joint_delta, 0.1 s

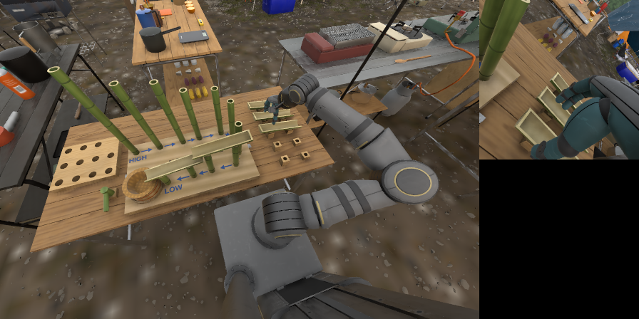R joints -76 -67 -69 120 -73 60 26, 438 -126 188, 0 5 -100, 100 0 0, 63, tips 12 1 104, 18 77 105, 3 77 105. Torso joints 417. Base. Head -17 59. Camera 4 138 653, 50 -15 -85, -29 -96 0

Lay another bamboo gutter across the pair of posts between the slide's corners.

R480477394415515441392501t500500500i500499500m500500500 B500500500 E501500
